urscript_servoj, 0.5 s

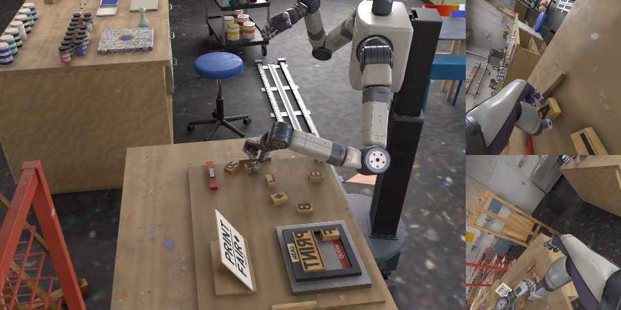R joints 31 34 -9 143 -120 78 -66, 436 -72 360, 10 98 -14, 93 -15 -35, 96, tips 15 -12 123, 21 106 124, 4 106 125, -13 107 122, -28 104 102. L joints -5 40 21 107 73 -78 -79, 467 413 41, 39 14 -91, -37 93 -2, 19, tips 15 -21 124, 15 -67 125, 6 -44 71, -10 -40 64, -21 -39 57. Torso joints 719. Base. Camera 292 1808 1092, 14 -80 -58, -99 -16 -2
servoj([0.5444, 0.5926, -0.1538, 2.4999, -2.0867, 1.3538, -1.1450]) # right
rq_move(0) # right
set_thumb([0.015, -0.012, 0.123]) # right
set_index([0.021, 0.106, 0.124]) # right
set_middle([0.004, 0.106, 0.125]) # right
set_ring([-0.013, 0.107, 0.122]) # right
set_little([-0.028, 0.104, 0.102]) # right
servoj([-0.0952, 0.7003, 0.3698, 1.8640, 1.2727, -1.3677, -1.3707]) # left
rq_move(204) # left
set_thumb([0.015, -0.021, 0.124]) # left
set_index([0.015, -0.067, 0.125]) # left
set_middle([0.006, -0.044, 0.071]) # left
set_ring([-0.010, -0.040, 0.064]) # left
set_little([-0.021, -0.039, 0.057]) # left
set_torso([0.719])
set_base([0.000, 0.000, 0.0000])

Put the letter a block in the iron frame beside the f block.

servoj([0.5424, 0.5924, -0.1543, 2.4992, -2.0878, 1.3523, -1.1466]) # right
servoj([-0.1671, 0.6410, 0.5286, 2.0439, 1.0025, -1.3595, -0.9408]) # left
rq_move(243) # left
set_thumb([0.016, -0.032, 0.122]) # left
set_index([0.016, -0.057, 0.123]) # left
set_middle([0.006, -0.044, 0.066]) # left
set_ring([-0.010, -0.040, 0.060]) # left
set_little([-0.021, -0.040, 0.054]) # left
set_base([0.000, 0.000, -0.0001])
